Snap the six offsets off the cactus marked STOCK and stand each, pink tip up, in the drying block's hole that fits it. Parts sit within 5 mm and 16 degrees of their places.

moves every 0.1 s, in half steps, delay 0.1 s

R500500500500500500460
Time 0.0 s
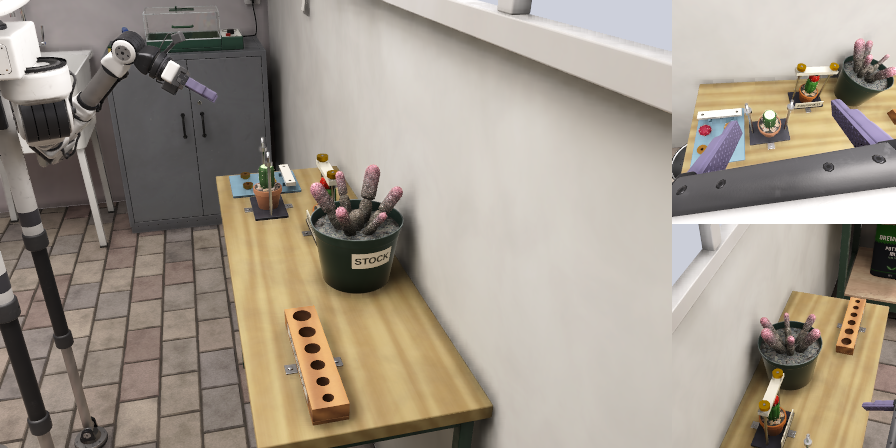C528 R423603617585553499518470406110e309635628

R510500494500500500460
R525498484500500500460
R550496467497498504500
R571496456496498509500
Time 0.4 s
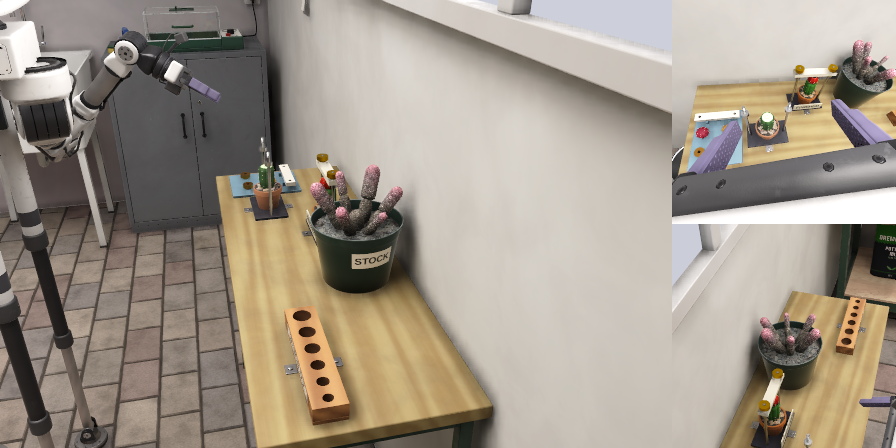C528 R428603614584554499518470407110e314632631

R589496446496496514500
R595496440494496515500
R599494435494494515500
R599496435494494517460
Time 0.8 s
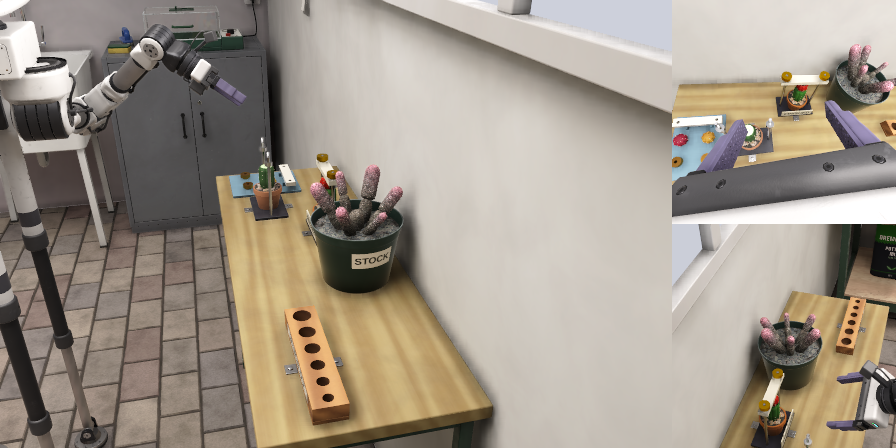C528 R447602603578562499524468408082e337616643

R599496435494494517469
R597498436494494517500
R597498436494494517500
R597500436494496517500
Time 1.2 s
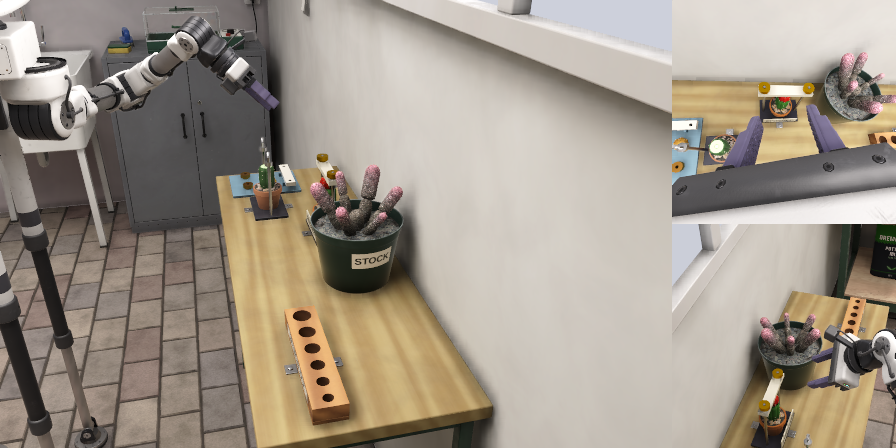C528 R467602590569572500533468411051e365601643

R597500436494496517500
R597502436494494517500
R597504436494494517500
R597508436494494517500
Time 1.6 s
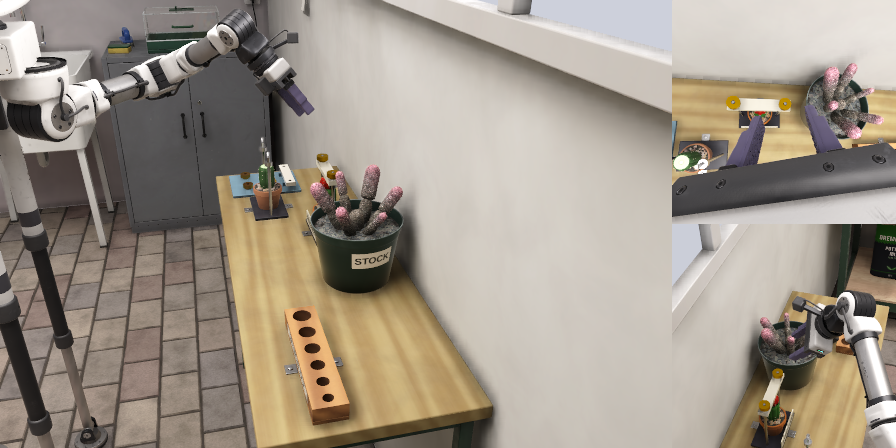C528 R484602578561579499539469413051e384593636

R597514436493496516500
R596518437493496516500
R590526440494496515500
R583534444496496514500
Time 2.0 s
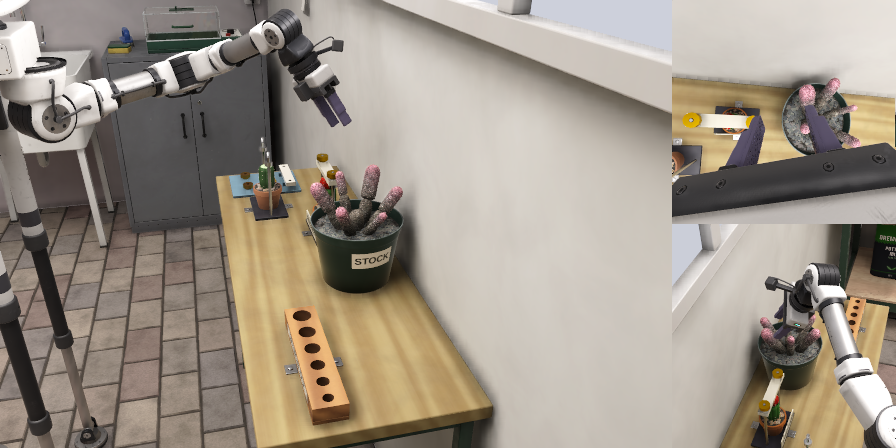C528 R506606564550587498547471416051e410586617

R565540457496496509500
R542540472
R519530489498500501500
R508514498
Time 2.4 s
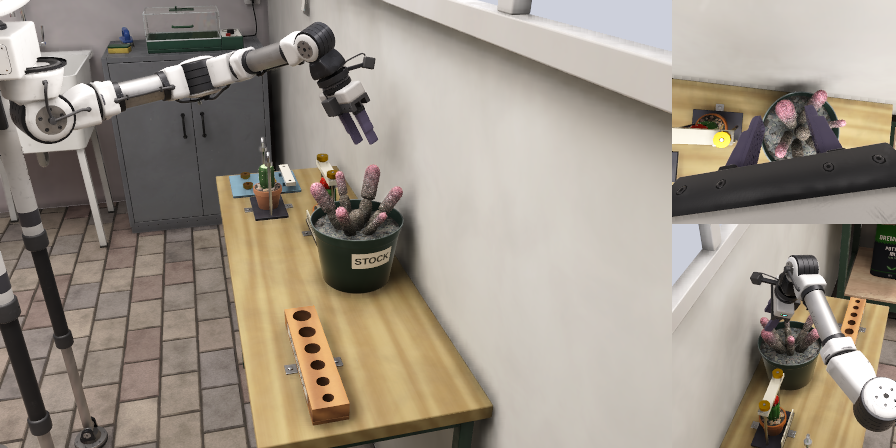C528 R515613557545589497550472418051e418587608

hold
hold
R500504500
R502520499
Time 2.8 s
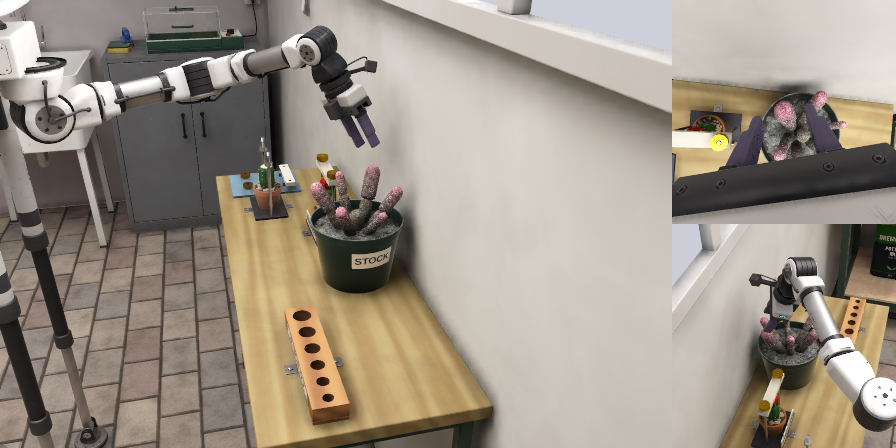C528 R516613557546589497549472418051e418588608

R504540495
R507558492501500502500e506536494
R511566487
R513564486
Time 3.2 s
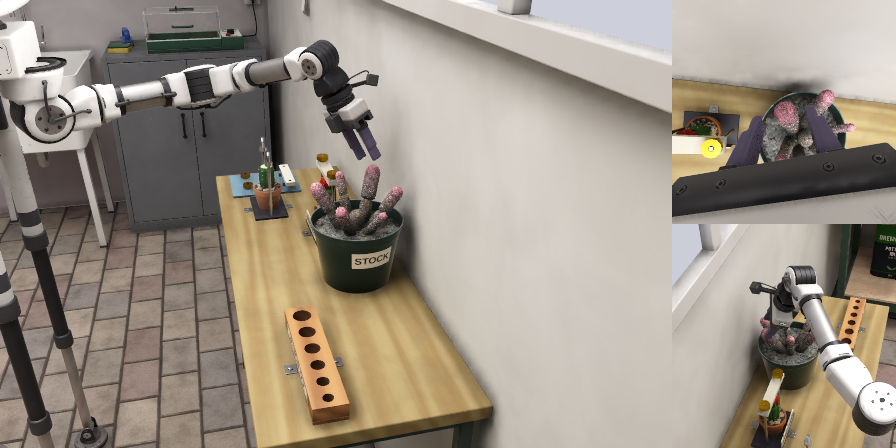C528 R517624555545589497549472418051e419594607

R512558489
R510544492
R506530494
R503516496
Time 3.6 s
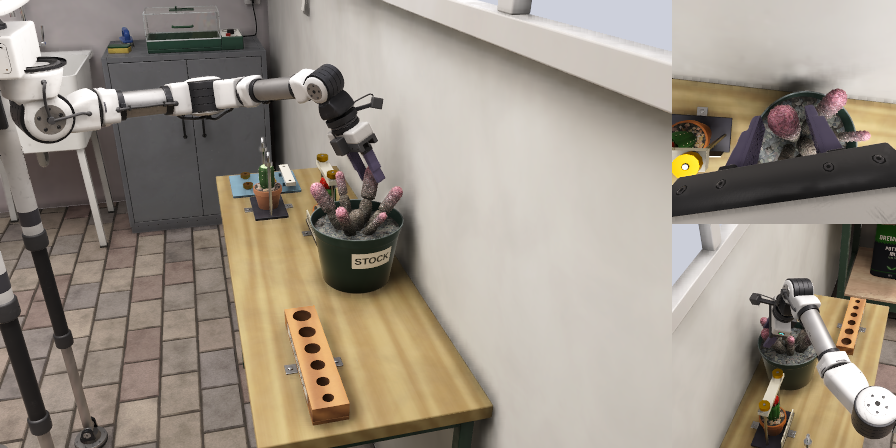C528 R519633553545589497549472418051e419598605

hold
hold
R500500500500500500480
hold
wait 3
